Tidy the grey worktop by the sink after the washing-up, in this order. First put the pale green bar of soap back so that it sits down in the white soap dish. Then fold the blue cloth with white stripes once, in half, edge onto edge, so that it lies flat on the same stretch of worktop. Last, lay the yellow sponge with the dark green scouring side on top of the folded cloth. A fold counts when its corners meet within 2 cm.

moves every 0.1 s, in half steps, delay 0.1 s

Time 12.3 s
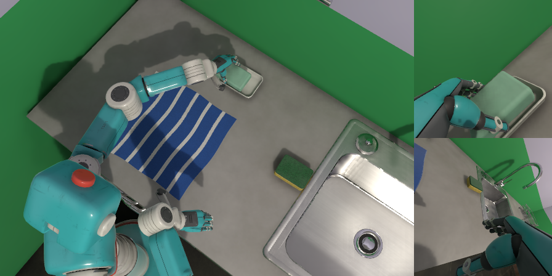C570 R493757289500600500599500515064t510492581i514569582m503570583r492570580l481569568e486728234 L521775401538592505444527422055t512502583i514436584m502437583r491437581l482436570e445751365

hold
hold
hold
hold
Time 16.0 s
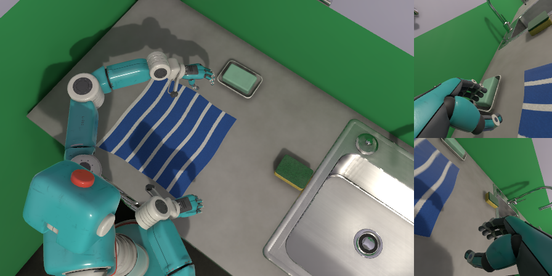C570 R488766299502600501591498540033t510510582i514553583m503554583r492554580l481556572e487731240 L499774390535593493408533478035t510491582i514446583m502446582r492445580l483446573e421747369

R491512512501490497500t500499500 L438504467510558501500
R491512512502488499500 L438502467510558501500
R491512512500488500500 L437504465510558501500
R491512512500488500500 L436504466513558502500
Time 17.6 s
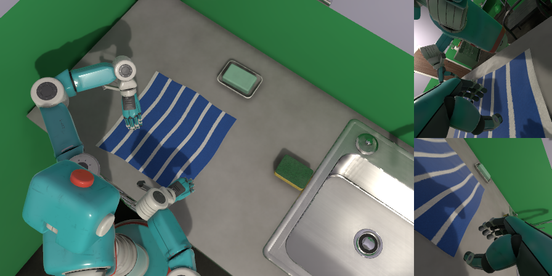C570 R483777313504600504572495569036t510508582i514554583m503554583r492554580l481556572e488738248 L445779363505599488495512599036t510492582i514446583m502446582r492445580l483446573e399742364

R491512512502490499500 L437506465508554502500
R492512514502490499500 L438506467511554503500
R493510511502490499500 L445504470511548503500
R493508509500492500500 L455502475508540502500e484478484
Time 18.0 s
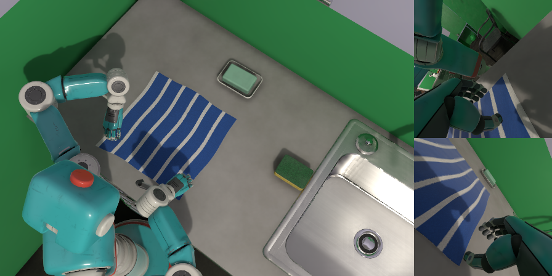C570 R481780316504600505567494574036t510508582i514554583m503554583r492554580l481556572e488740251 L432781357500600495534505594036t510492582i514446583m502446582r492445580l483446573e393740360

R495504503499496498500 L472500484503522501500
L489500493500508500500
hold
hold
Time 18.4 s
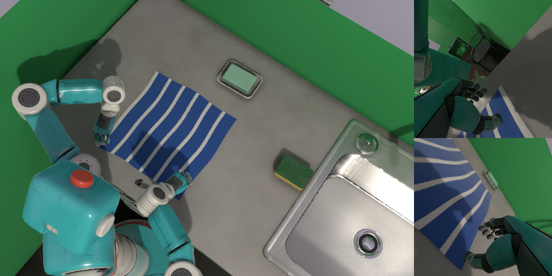C570 R481781317504600504565494576036t510508582i514554583m503554583r492554580l481556572e488741252 L427781354499600497547504588036t510492582i514446583m502446582r492445580l483446573e391737357

hold
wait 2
R497498495 L497498495
hold
hold
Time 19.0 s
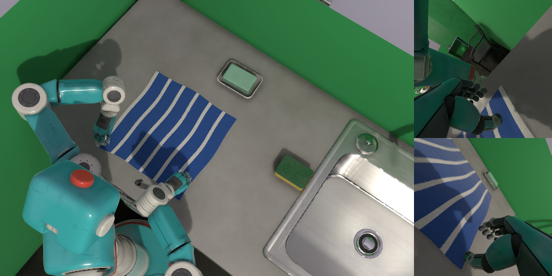C570 R481781317504600504565494576036t510508582i514554583m503554583r492554580l481556572e488741252 L427781354498600497547504588036t510492582i514446583m502446582r492445580l483446573e390737357

hold
R499512498 L496512498
R498526497501498502500 L492526495
R498534497 L492534495
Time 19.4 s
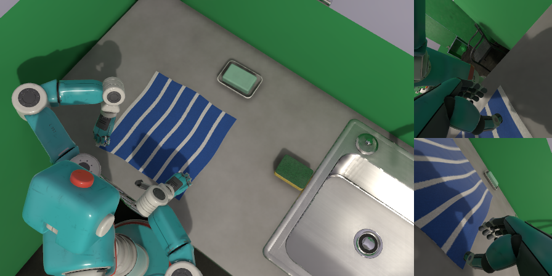C570 R481783317504600505565494576036t510508582i514554583m503554583r492554580l481556572e488742252 L427783354498600497547504588036t510492582i514446583m502446582r492445580l483446573e390737357

R498534497500498500500 L492532495502498499500
R498528497 L492528495
R498522497 L492522495
R498512497 L495512496
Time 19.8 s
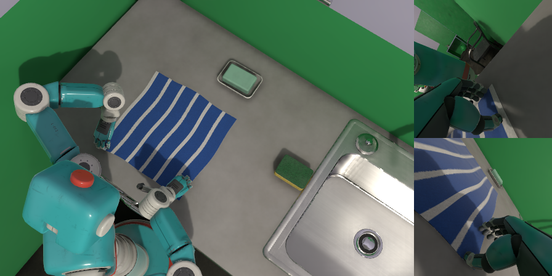C570 R481789316504600505564494577036t510508582i514554583m503554583r492554580l481556572e488746252 L426789353499600497546503589036t510492582i514446583m502446582r492445580l483446573e390737357

R497504499
R499502498
L499500498
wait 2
Rm500499500r500496500l500496500 Lt500499500r500504500l499500499
Rt501506500i500497500m500498500r500494500l500494500 Lt500493500i500503500m500501500r500506500l499504499
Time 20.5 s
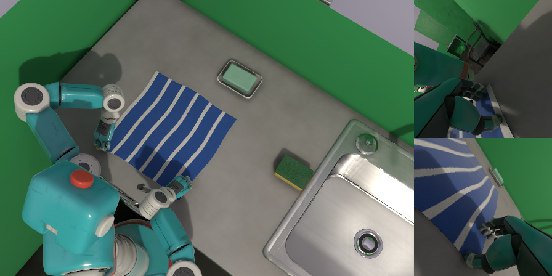C570 R480790316503600505564494577036t510508582i514554583m503554583r492554580l481556572e488747252 L425790353499600497546503589036t510492582i514446583m502446582r492445580l483446573e391738357

Rt500502500i500498500m500497500r500498500l500498500 Lt500497500m500503500r500502500l499498499
Rt500506500i500497500m500499500r500497500l500497500 L499502498t500495500i500503500m500502500r500504500l500503498
Rt500504500i500497500m500496500r500499500l501499500 Lt500498500i500503500m500504500r500501500l500499499
Rt500505500m500499500r500496500l501496500 Lt500495500m500501500r500504500l500504499
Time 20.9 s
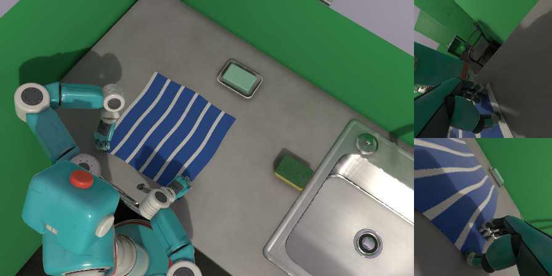C570 R480790316503600505564494577032t510510582i514551583m503552583r492550580l481551572e488747252 L425790353499600497546503589030t510489582i514449583m502448582r492450580l482448573e391738358

Rt500502500m500498500r500500499l500500501 Lt501489498i500505499m500502500l500503500
Rt501505500i500496500r500496500l500496500 Lt501484496i500507498m500503499r500503500l500504500
Rt500503500i500497500m500496500r500499500l500499500 Lt501486497i500507499m500504500r500503500l500503500
Rt501504500i500497500m500499500r500496500l500496500 Li500505500m500504500r500503500l500503500
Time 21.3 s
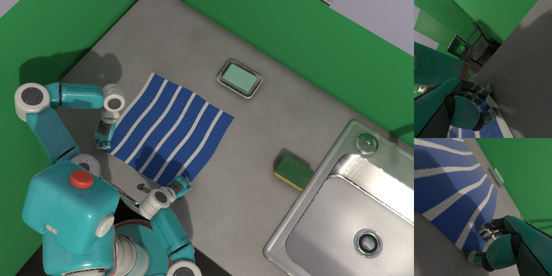C570 R480790316503600505564494577026t510513582i514548583m503550583r492547580l482549572e488747252 L425791353499600497546503589017t511479580i514455582m502451582r492454580l482452572e391738358

Rt500501500i500499500m500498500r500501500l500501500 L498498497t500496499i500504500m500503500r500503500l500503500
Rt501504500i500496500r500495500l500495500 Lt500498500m500503500r500504500l500504500
Rt501510498i500494498m500497499 Lt500501501r500504500l500504500
Rt501514497i500492498m500496499 Lt500503501i500501500
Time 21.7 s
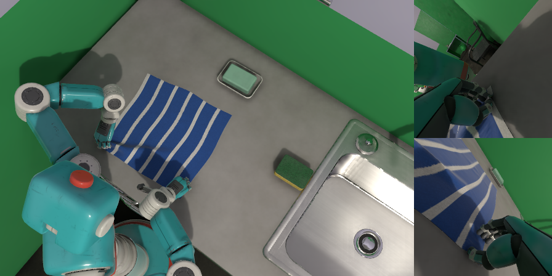C570 R480790316503600505564494577021t510515582i514545583m503547583r492545580l482546572e488747252 L425791353499600497546503589005t511472579i514459582m502455582r492458580l482456572e391738358

Ri500493498m500496499r500497500l500497500 Lt500503501r500502500l500502500
Rt500507498m500497500r500497500 Lt500503501i500499500r500500499l499500500
Rt499491503i500506502m500500501r500503500l500503500 Lt499505502i500498501r500497500l500497500
Rl500504500 Lt499506502i500497501m500500501r500495500l500496500
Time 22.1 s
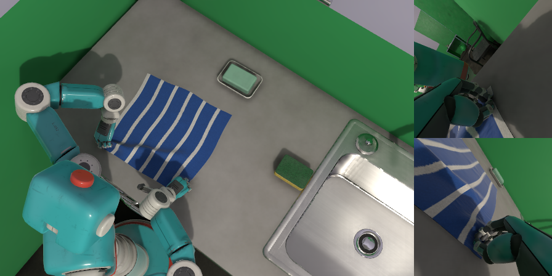C570 R481791317503600505564494577002t511528579i514537581m503543582r492540580l482541572e488747252 L425791353499600497546503589007t511475580i514460582m502456582r492461580l482459572e391738357

Rt500496502i500502501r500497500l500497500 Lt500501501i500499501r500502500l500502500
Rt501505499i500496499m500499500 L499500498t500494498i500503499m500501499
Rt501511496i500492498m500497499 Lt501488496i500507498m500503499l500504500
Rt501512496i500493498m500496499l500498500 Lt501488496i500507498m500504499r500502500
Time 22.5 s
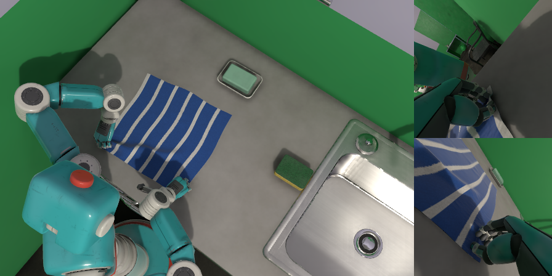C570 R481790316504600505564494577010t510523581i514541583m503543583r492540581l481541572e488747252 L425790353499600497546503589011t510478582i514458583m502457583r492459580l481458572e391738357

Rt500506498r500499500l500498500
Rt501505498m500498499r500498500 Lr500502500l500501500
Rt500492503i500502501m500499501r500502500l500502500 Li500506498m500502499l500502500
Rt500496502i499500501m500501501r500499500l500499500 Lt501493497
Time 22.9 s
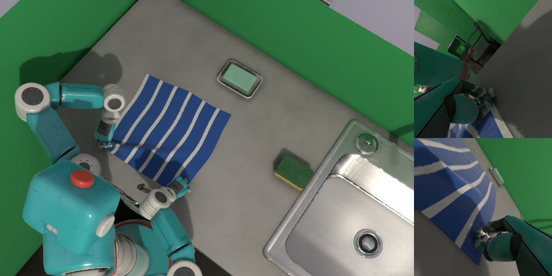C570 R481791316504600505564494577000t510531579i514536582m503539581r492536580l481537572e488747252 L426791353499600497546503589000t510470580i514460582m502460582r492463580l482461572e391738357

Rt500497503i500498501m500498501r500496500l500496500
Rt500501501i500496500m500496500r500495500l501494500
Rt500502501i500495499r500494500l501494500
Rt500504500i500495499m500495500r500495500
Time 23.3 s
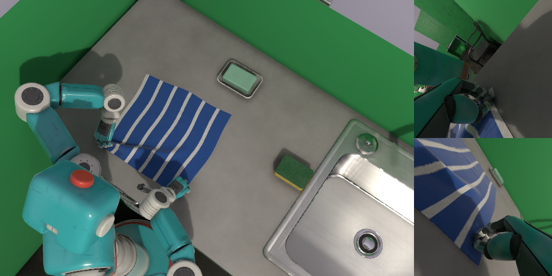C570 R481790316504600505564494577000t510528582i514536583m503537583r492533581l481534572e488747252 L425791353499600497546503589000t510470580i514460582m502460581r492464580l482463572e391738357

Rt500505500i500495499m500496500
Ri500495498m500495500
Rt500505499i499494498m500495500
Rt500506498i499497499m500499499
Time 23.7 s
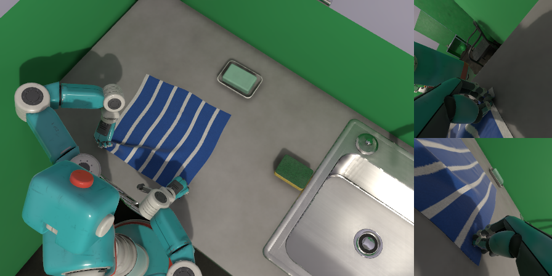C570 R480790316504600505564494577000t510529583i515534583m503533583r492529581l482531572e488747252 L425791353499600497546503589000t510470580i514460582m502460581r492464580l482463572e391738358

Rt501512496i498494498m500499499
Rt502517493i498491496m501497498
Rt502518492i499489496 Lr500501500
hold
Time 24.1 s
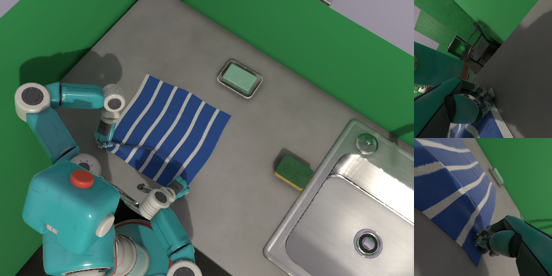C570 R481790316504600505564494577000t509531582i513534583m503532583r492528581l482531572e488747252 L426791353499600497546503589000t511470580i514460582m502460581r492464580l482463572e391738358

hold
hold
R497492499m500497498
R499484498500498500500t502511495i502490496m500499498r500502500l500501500
R500482496500490500500t501495500i502500499m500511501r498514502l497514501
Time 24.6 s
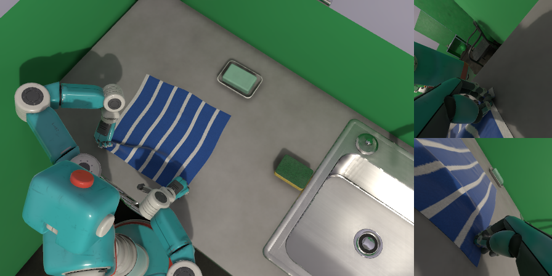C570 R481790317504600505564494577000t509532582i511536583m503531583r492528581l482531572e488746252 L426791353499600497546503589000t511470580i514460582m502460581r492464580l482463572e391738357

R500484496502484499500t500478501i502517500m499521501r499522500l499523500
R500488496502488499500t500477500r500522500l500519500
R501492495500494500500i501515499m499512499r501512499
R500498496m500505499r501506499l501505499
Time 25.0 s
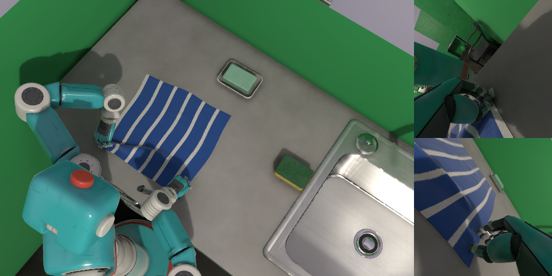C570 R481787316504600505557493582023t510516583i514548584m503549583r490548581l480550573e489744250 L426791353499600497546503589000t510470580i514460582m502460581r492464580l482463572e391738357

R498504497l501503499
R498506497
R499506498
R499506498
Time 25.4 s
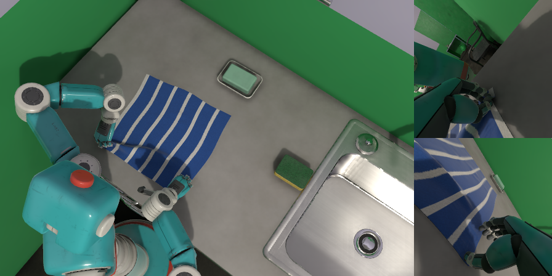C570 R481787316503600505557494582036t510508582i514554582m503554582r491554580l482555572e489745249 L425791353499600497546503589000t510470580i514460582m502460581r492464580l482463572e391738357

R497506499
R496506498
R498506497
R498506497
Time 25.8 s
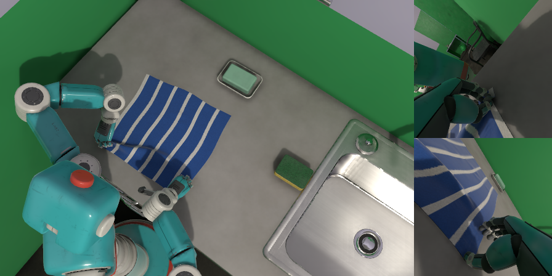C570 R481789316503600505557494582036t510508582i514554582m503554582r491554580l482555572e489746249 L425791353499600497546503589000t510470580i514460582m502460581r492464580l482463572e391738357

R499506498
R499506498
hold
R498502497
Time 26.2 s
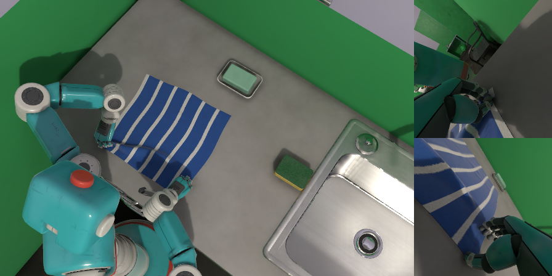C570 R481790316503600505557494582036t510508582i514554582m503554582r491554580l482555572e489746250 L425791353499600497546503589000t510470580i514460582m502460581r492464580l482463572e391738357

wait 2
Rt500504500i500498500m500499500r500494500l500494500
Rt501510499i500495500m500498500
Rt501515498i499492500m500496500l500496500
Rt501514497i499492499m500496499r500497500l500498500
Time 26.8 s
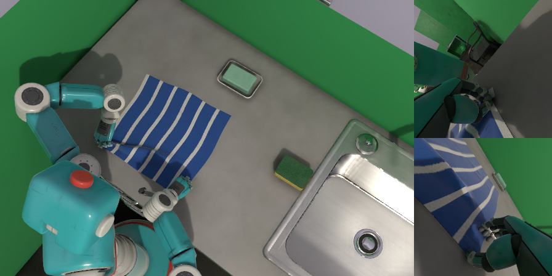C570 R481790316503600505557494582028t510514581i514551582m503552582r491549580l482550572e489747249 L425791353499600497546503589000t510470580i514460582m502460581r492464580l482463572e391738358

Rt500508498m500495499r500496500l500497500
Rt500502500m500496500r500495500l500495500
Rt500498501
Rt500496502i501501501m500500501r500499500l500499500
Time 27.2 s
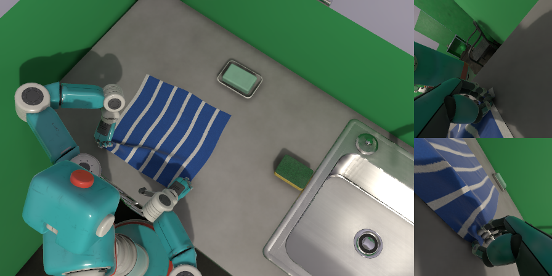C570 R481791316503600505557494582012t511524580i513544581m503547582r491544580l482546572e489747249 L426791353499600497546503589000t510470580i514460582m502460581r492464580l482463572e391738357

Rt499494502i501503501
Rt499494502i500502501m500499501r500503500l500503500
Rt499498501i500498500m500496500r501500500l501500500
Rt500503500i500498500m500499500r500497500l500497500
Rt501510497i500495499m500498499r500496500l500495500
Rt501514495i500493498m500497498r500496500
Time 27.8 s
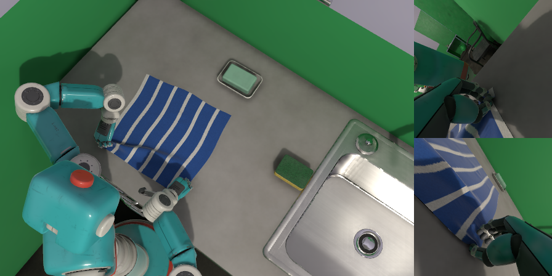C570 R481790316503600505557494582015t510520582i514545582m503545583r492544580l482545572e489747249 L425791353499600497546503589000t510470580i514460582m502460581r492464580l482463572e391738357

Rt501511496m500497499
Rl500499500
Ri500497500m500498500r500499500l500499500
Rr500499500l500499500
Rt500504499m500498500l500498500
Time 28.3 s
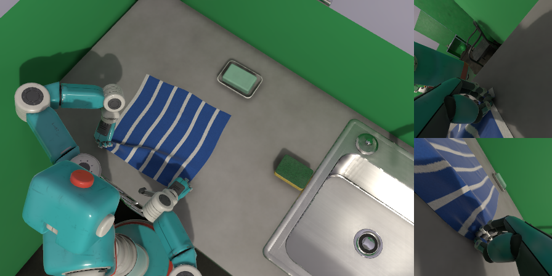C570 R481791316503600505557494582001t511530579i514540581m503542582r492540580l482541572e489747249 L426791353499600497546503589000t510470580i514460582m502460581r492464580l482463572e391738357

Ri499496499m500498500r500498500
Rt500505498i499495498l500498500
Rm500497499r500498500
Rt501505498l500499500
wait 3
R496470498502500499500 L497476495503500498500
R494440497503498498500 L497454490506500499500
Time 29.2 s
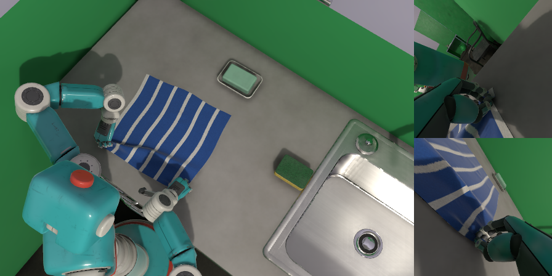C570 R481791316503600505557494582000t511531579i513540582m503540582r492537580l482538572e489747249 L425791353499600497546503589000t510470580i514460582m502460581r492464580l482463572e391738357

R492424495505496497500 L495440484508500498500
R494420494507496496500 L494438482509502495500
R497418495507496496500t501505498 L493436483510502494500
R494418494507494496500 L493436483512500493500
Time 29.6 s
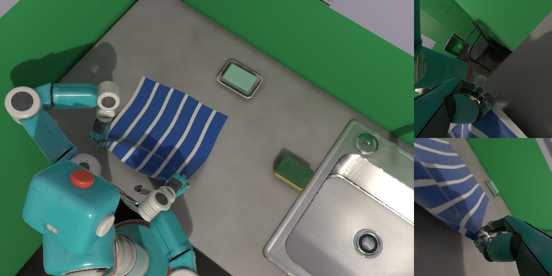C570 R480779316505600508555491583000t511531579i513540582m503540582r492537580l482538572e489738247 L425781351500600502546498589000t510470580i514460582m502460581r492464580l482463572e387735354

R494416494507494496500 L492436482512500493500
R493416492509494495500 L489436478512502493500
R495420491509494495500 L489438478515502494500
R497432490508494493500 L491446480513500495500
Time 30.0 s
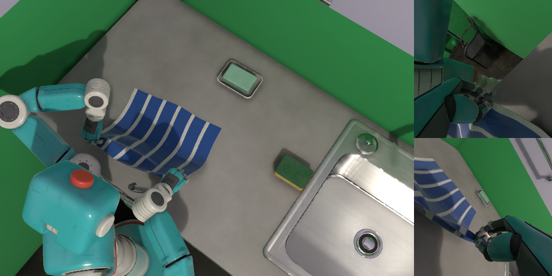C570 R480759315508599514551484585000t511531579i513540582m503540582r492537580l482538572e487730244 L424766348506599511547487587000t510470580i514460582m502460581r492464580l482463572e383732348

R497458495 L494468485507500496500
R498484497502498499500 L496488493
Ri500494498
hold
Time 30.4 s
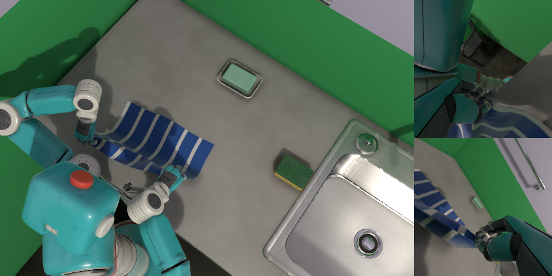C570 R479749314510598518548480586000t511531579i513540582m503540582r492537580l482538572e485726242 L423759345509598518546480586000t510470580i514460582m502460581r492464580l482463572e381731346

hold
hold
hold
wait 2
R509522515503496498500 L504514511503504498500
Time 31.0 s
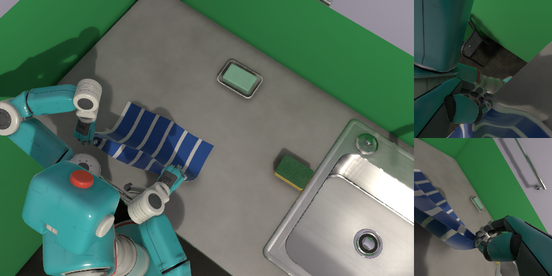C570 R479750314510598518548480586000t511531579i513540582m503540582r492537580l482538572e485726242 L423759345509598517546480586000t510470580i514460582m502460581r492464580l482463572e381731346

R519544533507494496500 L513528525507506496500
R527558545510494497500 L516536535509508495500
R528562546511492496500 L517538536510508494500
R529562545511492496500 L516540535510508494500
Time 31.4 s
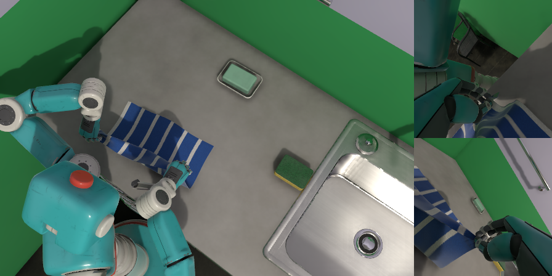C570 R483757320511597522545476586000t511531579i513540582m503540582r492537580l482538572e487732246 L425764350512597520549476584000t510470580i514460582m502460581r492464580l482463572e383733349

R528562544510492494500 L515538533509508492500
R527558542510492494500 L515538533509510495500
R524554541509492495500 L515538533509508495500
R521550536508494498500 L514538531507508496500
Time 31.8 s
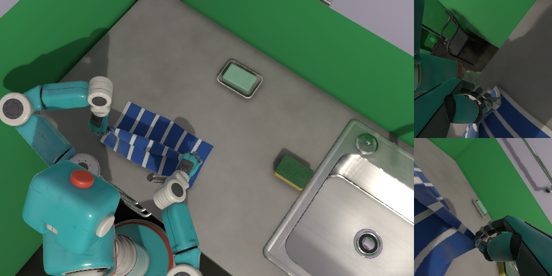C570 R490770331513595530538468587000t511531579i513540582m503540582r492537580l482538572e488742251 L429772358518595526553469579000t510470580i514460582m502460581r492464580l482463572e385736352

R519546533510494497500e492546526 L514538531507506496500
R517542532509494495500e489552528 L516538530507506496500
R516542530507494496500 L517540529508506493500
R515538529508494498500 L515538529506506494500
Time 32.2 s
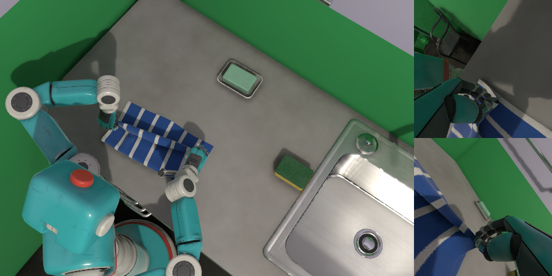C570 R494781339514592536533462586000t511531579i513540582m503540581r492537580l482538572e487752257 L433781366522593529556464574000t510470580i514460582m502460581r492464580l482463572e388737355

R513532522508494498500 L512532523505506497500
R507516512t500501500i500496499m500499500r500501500l500501500e490520518 L507516512t500498499i499504499m500501500r500498500l500498500
Rt499492502i500501500m500503501r500506500l500506500e495510508 L501502502t500507501i499498500m500497501r500493500l500494500
R498494497t499486503i500505501m500506501r500508500l500506500 L499494498502500499500t499513502i500495500m500495501r500491500l501493500
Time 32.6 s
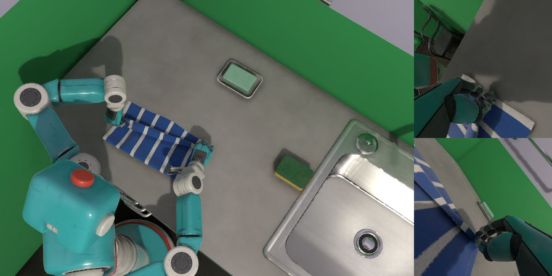C570 R497787344513591540529457586000t511531579i513540582m503540582r492537580l482538572e484758261 L436787371525592531558460571000t510470580i514461582m502460581r492464580l482462572e391739358

R497492495t499485503i500507501m500506501r500508500l500507500 L498492497t500514502i500493501m500494501r500491500l500493500
Rt500489501i500506500m500506500r500506500l500507500 Lt500511502i500493501m500495501r500493500l500493500
R496494498t500493500i500504500m500504500r500505500l500506500 L498494497t500507500i500494500m500495500r500494500l500493500
R496494498t500495500i500504500m500504500r500505500l500505500 L499494498t500505500i500496500m500496500l500494500
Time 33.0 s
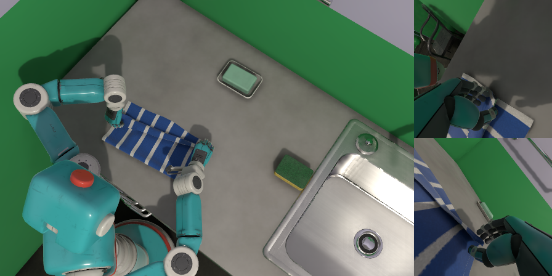C570 R497787344513591540530457586018t510518582i513545583m503545583r492545580l481546572e484758261 L436786371526591532558459571018t510483582i514455583m502455583r492454580l482455572e391739358

R496492498t500495500i500505500m500504500r500505500l500505500 L499494498i500497500m500496500r500497500l500496500
Rt500496500i500504500m500504500r500504500 L498494497t500504500i500496500m500496500r500497500l500496500
R498494497m500503500 L496494498i500497500r500497500
hold
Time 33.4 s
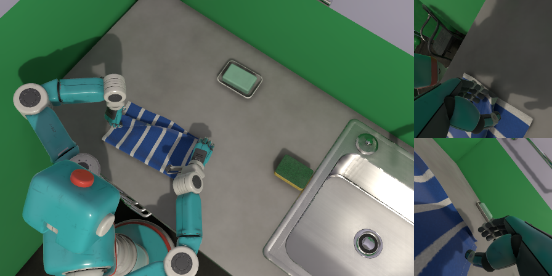C570 R497785344513591540530457586031t510510582i514551583m503551583r492552580l481553572e485757261 L436785371526591532558459571030t510489582i514449583m502449583r492449580l482447572e391739358

hold
hold
hold
hold
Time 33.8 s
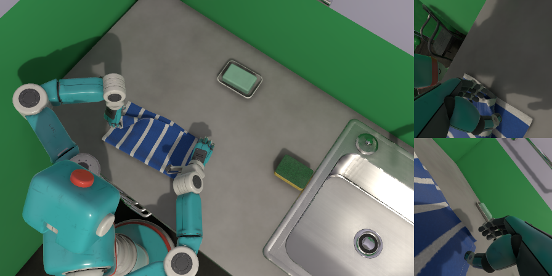C570 R497785344513591540530457586033t510509582i514552583m503553583r492553580l481554572e485757261 L436785371526591532558459571034t510491582i514447583m502447583r492447580l482445572e391738358

hold
R499498514505500497500t500502500i500499500r500499500l500499500 L508488482500486500500t500499500i500501500r500501500l500501500
R502496531510500497500t500501500m500499500r500497500l500497500 L517482466500472500500
R509498532511500496500t501507500i500497500 L527490459498468501500e519510517
R517498525511500496500t500504500i500496500m500496500r500496500l500497500 L531502458496468500500
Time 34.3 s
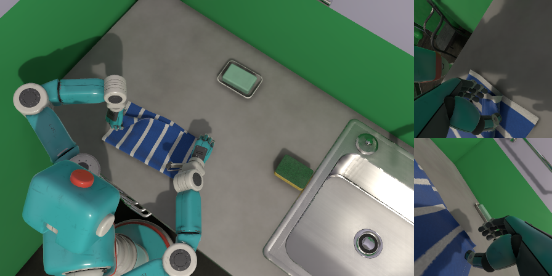C570 R498785348514589543529454584032t510510582i514552583m503553583r492552580l481553572e483757264 L437783368522591534551459576033t510490582i514448583m502447583r492447580l482446572e391738358

R517502518513500495500t500504500i500498500m500499500 L528514465496468500500
R512508512511500496500t500509498i500495499m500497499 L520520479497470502500
R503512505508500498500t500502500i500499500m500499500 L511516496498478501500
R498514501t500497500m500498500 L508510509500488500500
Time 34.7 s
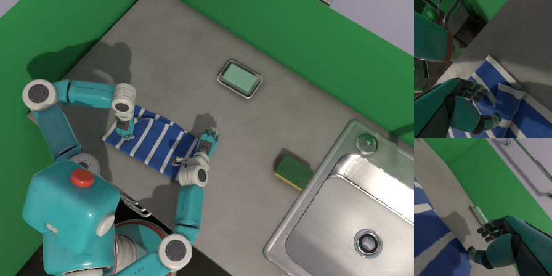C570 R502786353517585550527447580022t510517582i513548583m503550582r492548580l481550572e480759268 L443786362513592536532462586033t510490582i514448583m502447583r492448580l482446572e396740362

R496510498t500495501 L502504520500494500500
L501500525
L497498527502500499500
L495498531503502498500
